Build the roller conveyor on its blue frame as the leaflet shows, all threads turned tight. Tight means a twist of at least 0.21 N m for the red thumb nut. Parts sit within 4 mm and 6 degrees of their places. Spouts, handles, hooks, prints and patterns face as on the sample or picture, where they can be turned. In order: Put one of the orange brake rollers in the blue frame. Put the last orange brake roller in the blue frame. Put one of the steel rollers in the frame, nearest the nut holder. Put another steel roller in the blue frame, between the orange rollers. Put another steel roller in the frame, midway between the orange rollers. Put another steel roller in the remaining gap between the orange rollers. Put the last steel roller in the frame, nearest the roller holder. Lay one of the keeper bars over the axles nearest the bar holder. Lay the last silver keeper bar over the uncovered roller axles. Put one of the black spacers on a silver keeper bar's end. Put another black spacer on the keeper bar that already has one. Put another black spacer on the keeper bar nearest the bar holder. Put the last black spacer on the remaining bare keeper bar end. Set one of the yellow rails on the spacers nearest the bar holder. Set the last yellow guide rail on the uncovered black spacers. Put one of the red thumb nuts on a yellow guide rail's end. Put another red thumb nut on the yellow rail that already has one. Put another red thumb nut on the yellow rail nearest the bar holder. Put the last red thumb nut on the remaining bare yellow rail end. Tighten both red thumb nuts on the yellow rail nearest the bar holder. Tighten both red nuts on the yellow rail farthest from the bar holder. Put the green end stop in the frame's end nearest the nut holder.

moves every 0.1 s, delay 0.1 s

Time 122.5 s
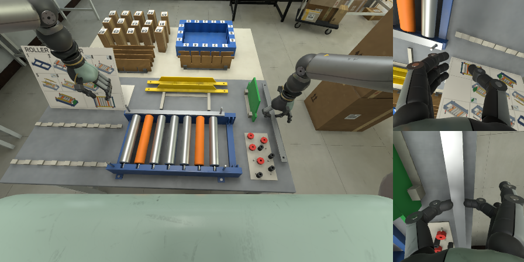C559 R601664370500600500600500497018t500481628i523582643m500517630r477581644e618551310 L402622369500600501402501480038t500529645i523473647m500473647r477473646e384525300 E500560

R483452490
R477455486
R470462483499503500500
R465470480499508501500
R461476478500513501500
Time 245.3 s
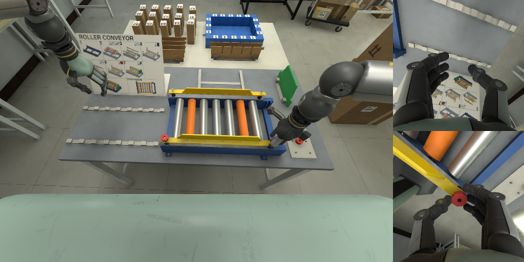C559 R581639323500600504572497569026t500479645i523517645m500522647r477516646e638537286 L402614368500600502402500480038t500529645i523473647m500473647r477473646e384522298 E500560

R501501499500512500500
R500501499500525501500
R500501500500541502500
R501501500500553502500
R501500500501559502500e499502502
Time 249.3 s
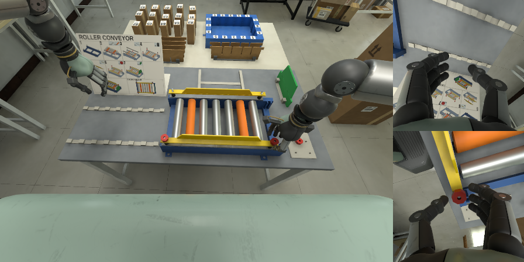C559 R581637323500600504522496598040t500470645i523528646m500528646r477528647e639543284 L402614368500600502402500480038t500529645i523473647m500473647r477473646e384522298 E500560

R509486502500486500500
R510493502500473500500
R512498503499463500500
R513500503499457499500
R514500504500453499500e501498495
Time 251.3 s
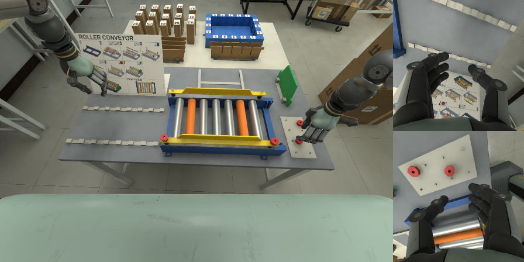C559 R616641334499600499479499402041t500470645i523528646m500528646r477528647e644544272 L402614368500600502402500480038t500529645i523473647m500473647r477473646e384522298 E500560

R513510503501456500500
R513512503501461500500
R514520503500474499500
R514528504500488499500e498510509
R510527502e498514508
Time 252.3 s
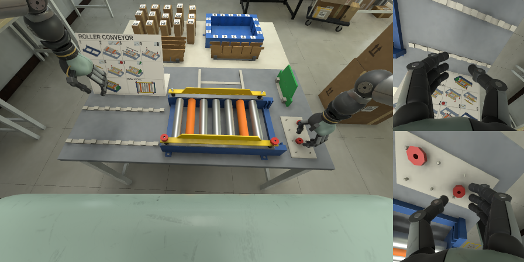C559 R626657337500600500545500411041t500470645i523528646m500528646r477528647e643549275 L402614368500600502402500480038t500529645i523473647m500473647r477473646e383522298 E500560

hold
R500503499
R500507499500501500500
R500511499500502500500
R500514499
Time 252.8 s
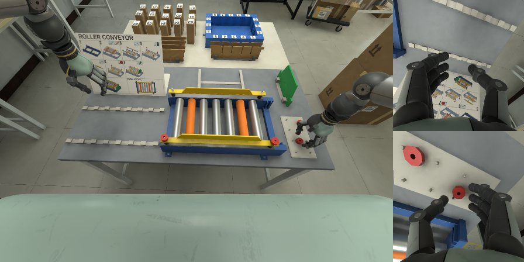C559 R626659337500600500544500410041t500470645i523528646m500528646r477528647e643550276 L402614368500600502402500480038t500529645i523473647m500473647r477473646e383522298 E500560

R500514499
R500511499t500501500i500499500m500499500r500499500
R500506499t500505500i500496500m500496500r500495500
R499502499t500508500i500492500m500493500r500492500
R499500499t500510500i500490500m500490500r500495500
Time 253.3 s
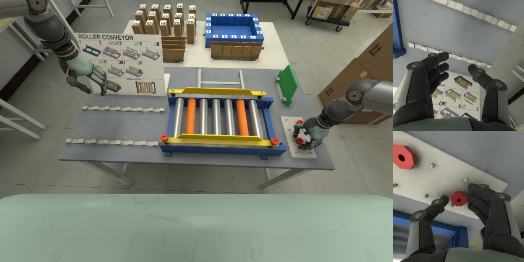C559 R626665337500600500543500410036t500473645i523526646m500526646r477525647e642552278 L402614368500600502402500480038t500529645i523473647m500473647r477473646e383522298 E500560

Rt500505500i500495500m500496500r500495500
Rt500501500i500495500m500501500r500495500
Rt500503499i500501500m500498500r500499500
Rt500506498i500499499m500496499r500499499
R500494499m500495499r500499499
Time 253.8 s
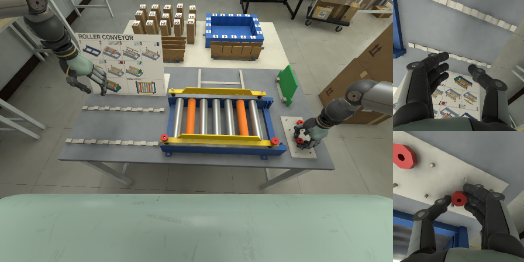C559 R626665337500600500543500410027t500478645i523518646m500523647r477519647e642552278 L402614368500600502402500480038t500529645i523473647m500473647r477473646e383522298 E500560

R500488499t500506498i500498499m500494498r500498499
R498481501
R496475503500499500500i500499500m500493498
R489473511500490500500
R482473521499479500500
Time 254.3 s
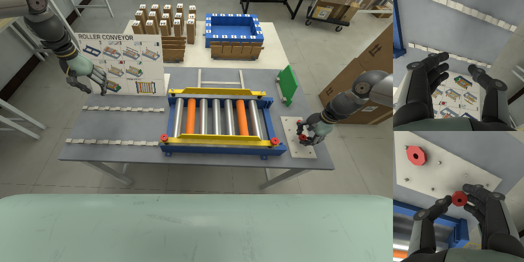C559 R625656339500600500546500411026t500480644i523517645m500523647r477517646e643550276 L402614368500600502402500480038t500529645i523473647m500473647r477473646e383522298 E500560

R476475529499473499500
R472476534500472499500
R471478535499474499500
R470478535499476500500
R470479535500478500500
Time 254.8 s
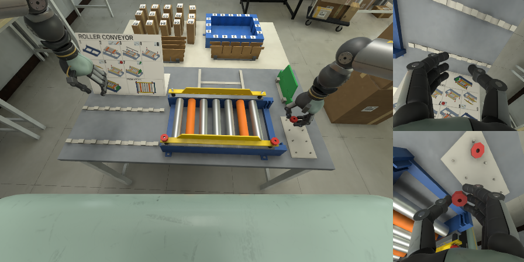C559 R611644356501600498582498443026t500480644i523517645m500523647r477517646e635544291 L402614368500600502402500480038t500529645i523473647m500473647r477473646e384522298 E500560

R471480536501480499500
R470481536500479499500
R470482536500478499500
R470484536500475499500
R471486535500472499500
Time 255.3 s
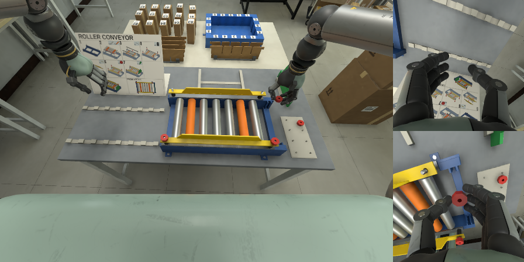C559 R595634376503600499598497482026t500480644i523516645m500523647r477517646e618538310 L402614368500600502402500480038t500529645i523473647m500473647r477473646e384522298 E500560

R474490532501471499500
R479496526501474500500
R486502516501483500500
R494507507
R499506501
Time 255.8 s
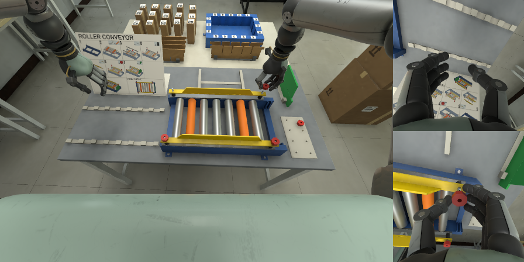C559 R583632391504600501597496524026t500480644i523516645m500523647r477517646e599536321 L402614368500600502402500480038t500529645i523473647m500473647r477473646e384522297 E500560

hold
R501500498500500500500
hold
hold
R501501498
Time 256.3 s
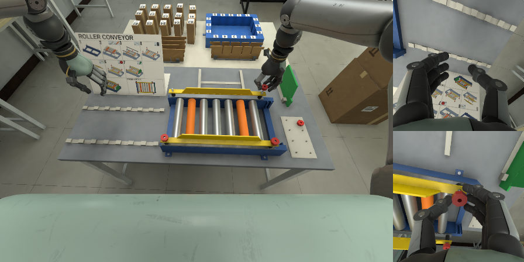C559 R583633391504600501597496524026t500480644i523516645m500523647r477517646e598537322 L402614368500600502402500480038t500529645i523473647m500473647r477473646e384522297 E500560

R502502497501500500500
R502504497
R501504498
R500505498
R500505499
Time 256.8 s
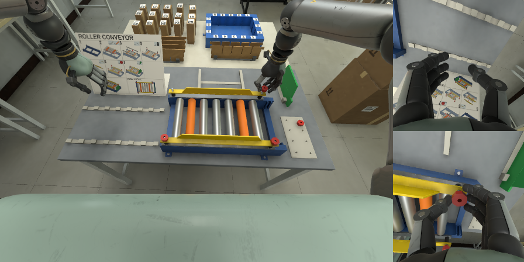C559 R583635391504600502597496524026t500480644i523516645m500523647r477517646e599538321 L402614368500600502402500480038t500529645i523473647m500473647r477473646e384522298 E500560

R500505499
R500504499
R501505498
R501505498
hold
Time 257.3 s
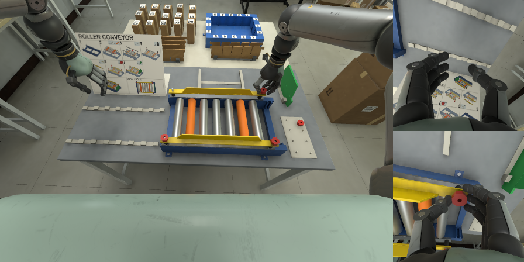C559 R584638391504600502597496524026t500480644i523516645m500523647r477517646e599540322 L402614368500600502402500480038t500529645i523473647m500473647r477473646e384522298 E500560

hold
R500500499501512501500
R500500499501527501500
R501500499501541501500t500504499m500492498
R500500500502553501500
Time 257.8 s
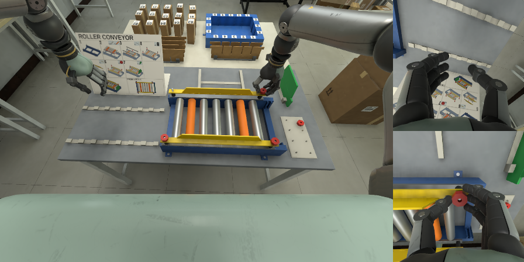C559 R583639391504600502600497497026t500480644i523516645m500523647r477517646e599541322 L402614368500600502402500480038t500529645i523473647m500473647r477473646e384522298 E500560

R500500499502558501500
R501500499502559502500
R501500499502558501500e497503502
R501500499502559501500
R500500499502558501500e496501503
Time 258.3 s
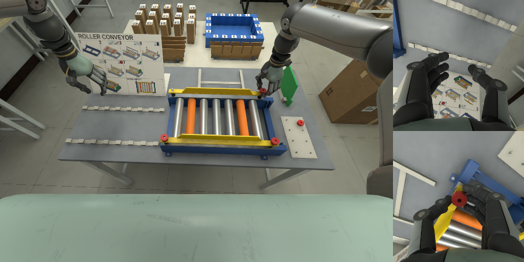C559 R584638391504600502543500410026t500479644i523516645m500523647r477517646e600546322 L402613368500600502402500480038t500529645i523473647m500473647r477473646e383521298 E500560

R501500499502556501500e497499502
R501500499502556501500
R500500498502556501500e498503502
R501500498502556501500e498499502
R501500498502555501500e497499502
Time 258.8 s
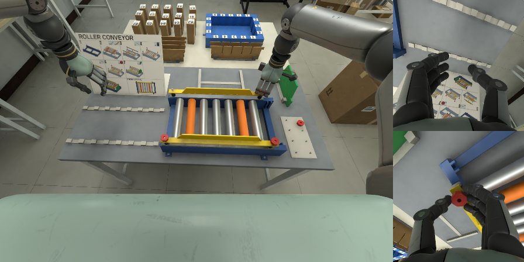C559 R584640391504600502441503419026t500479645i523516645m500522647r477517646e600547322 L402614368500600502402500480038t500529645i523473647m500473647r477473646e384522298 E500560

R500500498502556501500e498503502
R500500498502556501500e498503502
R500500498502555501500e498502502
R500500498502555501500e498502502
R500499498502555502500e496500502
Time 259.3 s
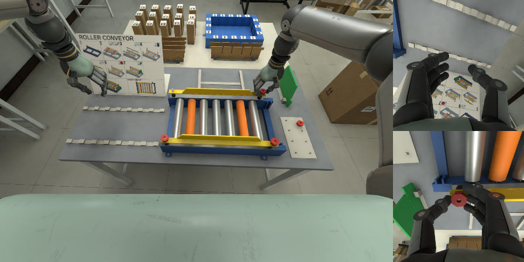C559 R584640391504600502401504511026t500479645i523516645m500522646r477517646e601547322 L402614368500600502402500480038t500529645i523473647m500473647r477473646e384522298 E500560

R500500498502557502500 Le502501503
R500500498502557501500e496502501
R500500498502556501500e496495502
R499498499502555501500
R499498498502556501500e495500502
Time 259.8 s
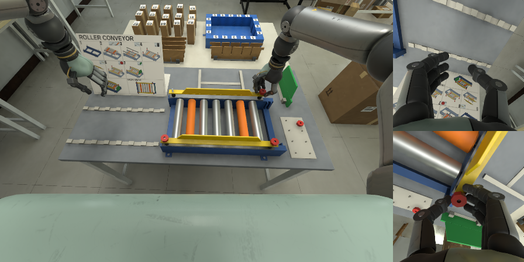C559 R584641390504600502461500592026t500478645i523516645m500522647r477517646e601547321 L402615368500600502402500480038t500529645i523473647m500473647r477473646e383523298 E500560

R500499498502556501500e495498502
R499498499502555501500
R499499499502552501500t500504499m500495498e495507502
R499499499501538501500t500501500m500498500
R500498499501521501500t500499500m500501500
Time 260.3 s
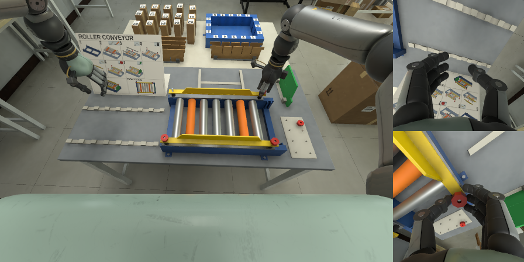C559 R584640390504600501556497583026t500479645i523516645m500522647r477517646e601547321 L402614368500600502402500480038t500529645i523473647m500473647r477473646e383522298 E500560

Ri500501500r500501500
R500499498500502500500t500499500i500502500r500502500
Rt500499500m500501500
Rt500496500i500504500m500503500r500504500
Rt500494500i500508501m500507500r500508501
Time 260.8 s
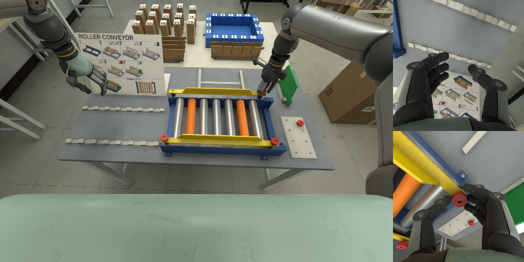C559 R583639390503600501566497575030t500477645i523518645m500524647r477519646e601548321 L402614368500600502402500480038t500529645i523473647m500473647r477473646e383522298 E500560

Rt500494500i500508501m500505500r500508501
R501500498i500506501m500502500
Ri500504500m500499499r500503500
R501499498r500502500
R501499498m500499500
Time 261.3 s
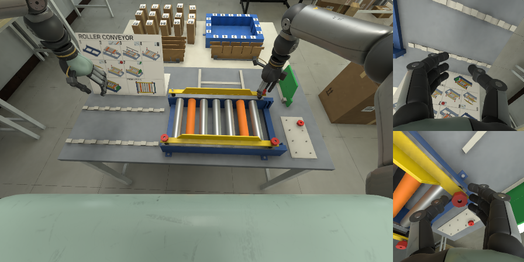C559 R584639390503600501566497575040t500471645i523527646m500529647r477527646e601548321 L402614368500600502402500480038t500529645i523473647m500473647r477473646e383522298 E500560

hold
hold
R500496498
R500490498e498490501
R503483497e498484500
R506480496500498500500e503485497
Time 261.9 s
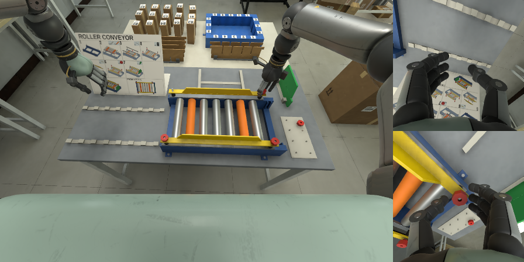C559 R584638390503600501566497575040t500470645i523528646m500528647r477528646e601546321 L402614368500600502402500480038t500529645i523473647m500473647r477473646e383522297 E500560

R512484492500489500500
R517493489500476500500
R523501486500466500500
R527505484500460500500
R529507483499459501500
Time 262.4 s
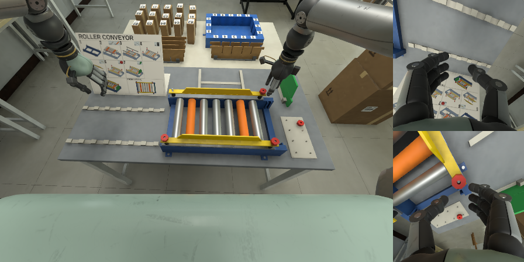C559 R591632386503600502539497592040t500470645i523528646m500528647r477528646e609540316 L402614368500600502402500480038t500529645i523473647m500473647r477473646e384522298 E500560

R528509483499463500500e515495488
R527509485500464500500e514499489
R524508486499463500500
R523509486499461500500
R524509486500458500500
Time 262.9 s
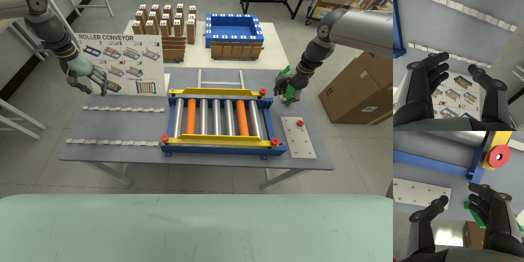C559 R606638378500600502467498594040t500470645i523528646m500528647r477528646e619539308 L402614368500600502402500480038t500529645i523473647m500473647r477473646e383522298 E500560

R525509485500459500500
R523508486500463499500e509507492
R523509486500464499500e509509492
R527512483499463499500e511512490
R528513483499461499500e510510490
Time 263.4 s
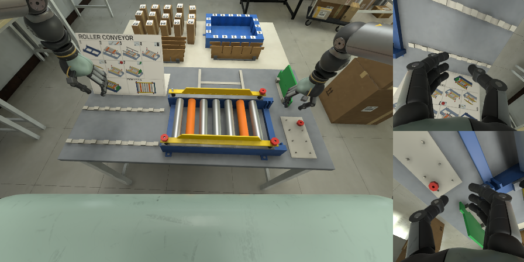C559 R619643371499600501412499548040t500470645i523528646m500528647r477528646e626541302 L402614368500600502402500480038t500529645i523473647m500473647r477473646e383522298 E500560

R527514484500459500500e508510491
R525516486500462500500e508513492
R523519486500469499500e506515494
R516519490500480499500
R507516494500491499500
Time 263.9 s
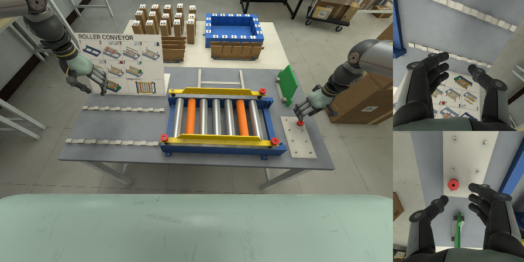C559 R633652363500600500402500481040t500470645i523528646m500528647r477528646e632547296 L402614368500600502402500480038t500529645i523473647m500473647r477473646e383522298 E500560

R500510498
R499503499
hold
hold
hold
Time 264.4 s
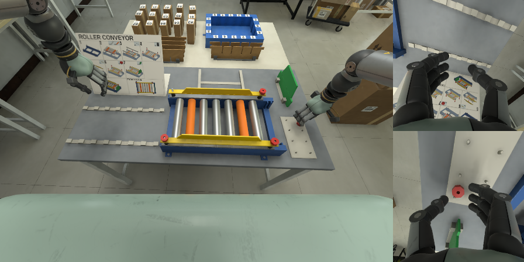C559 R635657362500600500404500473040t500470645i523528646m500528647r477528646e632550296 L402614368500600502402500480038t500529645i523473647m500473647r477473646e383522298 E500560

hold
hold
R498499500
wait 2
R500499499
R501503499
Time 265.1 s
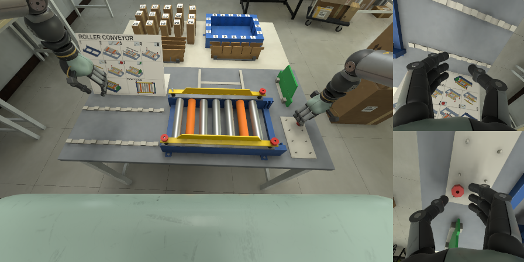C559 R635657362500600500404500473040t500470645i523528646m500528647r477528646e632550296 L402614368500600502402500480038t500529645i523473647m500473647r477473646e383522298 E500560

R501508499500500501500
R500513499
R500515499501500500500
R500513499
R500509499t500502500i500499500m500498500r500499500
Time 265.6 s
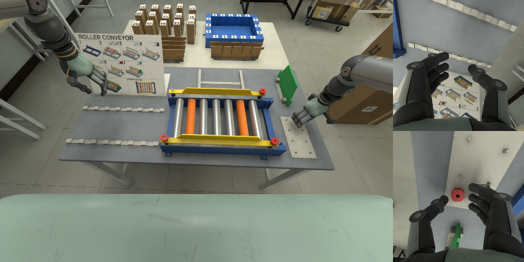C559 R635663362500600500404500473040t500470645i523528646m500528647r477528646e631553297 L402614368500600502402500480038t500529645i523473647m500473647r477473646e383522298 E500560

R500505499t500506500i500495500m500494500r500495500
R500502499t500509500i500492500m500491500r500492500
Rt500506500i500490500m500494500r500490500
Rt500506500i500496500m500494500r500495500
Rt500500499i500496500m500499499r500496500
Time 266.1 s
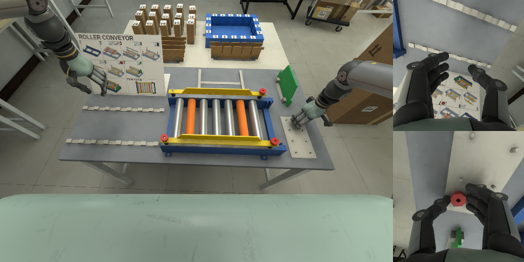C559 R635666362500600500404500473028t500477645i523521646m500522647r477521646e630554298 L402614368500600502402500480038t500529645i523473647m500473647r477473646e383522298 E500560

Rt500504499i500501500m500497499r500501500
R499498499t500507497i500499499m500495498r500499499
R499494499
R500487499t500507498r500498499
R500476499t500505499i500499500m500493498r500499500
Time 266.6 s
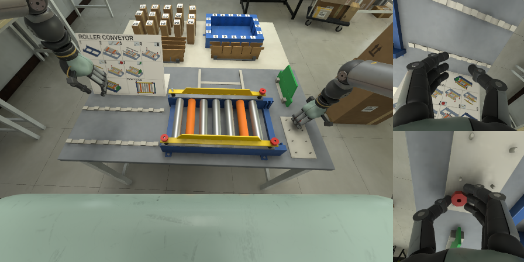C559 R635665362500600500404500473026t500479644i523518646m500522647r477518646e631554297 L402614368500600502402500480038t500529645i523473647m500473647r477473646e383522298 E500560

R499466499
R499459499
R500454499e503479495
R499457499e500481498
R499462499e499484499
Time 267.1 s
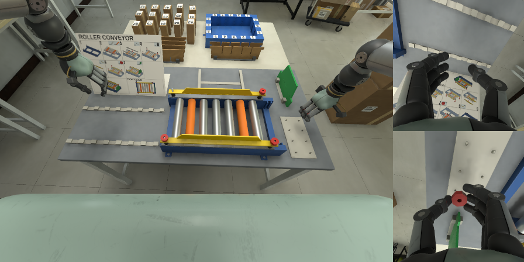C559 R635647362500600501404500473026t500479644i523517646m500523647r477517646e634546293 L402614368500600502402500480038t500529645i523473647m500473647r477473646e383522298 E500560

R500474498
R499483499
R499492499
hold
hold
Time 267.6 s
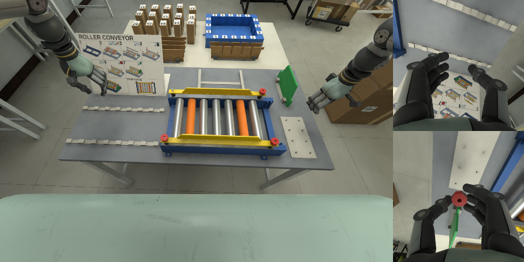C559 R635634362500600501404500473026t500479644i523517646m500523647r477517646e634540291 L402614368500600502402500480038t500529645i523473647m500473647r477473646e383522298 E500560

hold
B501500501
B507499507
B518498517
B530498528
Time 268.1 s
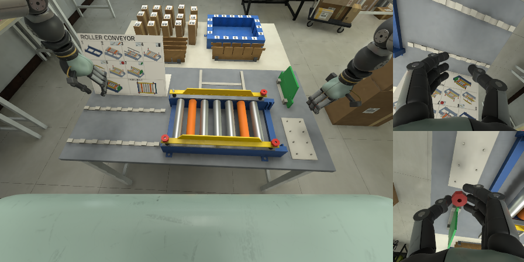C559 R635634363499600501404500473026t500479644i523517646m500523647r477517646e634540291 L402613369500600502402500480038t500529645i523473647m500473647r477473646e384522299 E500560

R499502503499500500500 B539498535
R499501503 B542497538
B540497537
B532497531
B521498520
